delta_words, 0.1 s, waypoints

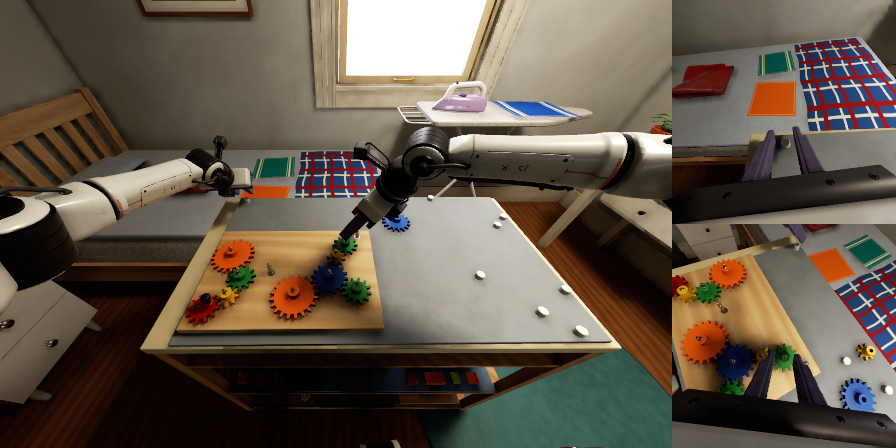R 35 383 389, -39 88 27, 57 0 82, 33. L -310 432 626, -7 72 69, 99 0 10, 33. Base. Camera 491, 0 68 73, 100 0 0

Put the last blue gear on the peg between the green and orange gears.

R right 57 down 1 away 50 cw 4 open 7 L right 0 cw 1 B500500500
